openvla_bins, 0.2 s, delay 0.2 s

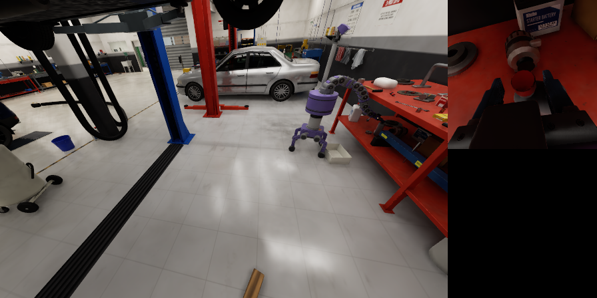R 2155 -387 2024, 88 47 1, -30 57 -76, 64. Base. Camera 1580, -7 -81 -58

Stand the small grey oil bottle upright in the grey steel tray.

128 128 128 128 128 128 66 128 128 128
